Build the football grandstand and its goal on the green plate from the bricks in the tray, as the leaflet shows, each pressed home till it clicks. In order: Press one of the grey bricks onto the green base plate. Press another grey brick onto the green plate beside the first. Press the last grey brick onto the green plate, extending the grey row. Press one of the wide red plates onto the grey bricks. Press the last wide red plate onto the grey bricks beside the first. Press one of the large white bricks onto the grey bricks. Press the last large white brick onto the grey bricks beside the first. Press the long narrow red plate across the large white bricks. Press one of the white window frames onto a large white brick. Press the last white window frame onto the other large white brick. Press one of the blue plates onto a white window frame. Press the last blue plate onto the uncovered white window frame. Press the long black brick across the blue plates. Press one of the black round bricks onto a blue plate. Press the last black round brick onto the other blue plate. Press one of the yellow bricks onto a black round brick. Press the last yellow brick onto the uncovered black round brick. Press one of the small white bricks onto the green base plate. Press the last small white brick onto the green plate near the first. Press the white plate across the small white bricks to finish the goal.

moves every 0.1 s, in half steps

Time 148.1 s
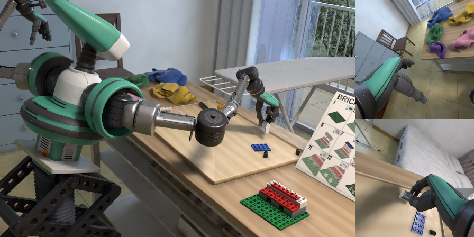C523 R596664635500600500597500523011t515533624i524558625m507559625r490542556l478541551e535639555 L358611703500600500465500406096t515512623i521394624m504394625r487393622l472396602e311630648

R504486488499498498500
R508474471
R516468447500496500500
R521470426501492502500
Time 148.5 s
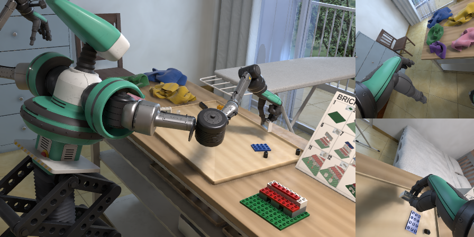C523 R598660630501600500597499525011t515533624i524558625m507559625r490542556l478541551e534637551 L358611703500600500465500406096t515512623i521394624m504394625r487393622l472396602e311630648

R524474407500492500500
R525476398500492500500e479482422
R523480393500492500500
R520480391500490500500
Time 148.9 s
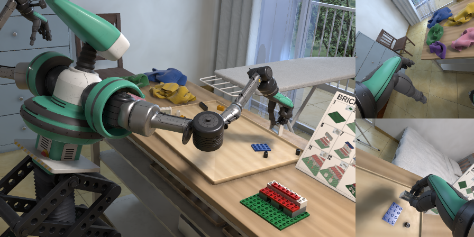C523 R603655609501600500595499530011t515533624i524558625m507559625r490542556l478541551e531634536 L358611703500600500465500406096t515512623i521394624m504394625r487393622l472396602e311630648

R518488392500490500500
R517488393500492500500
R512490392500492500500
R510490391500492500500
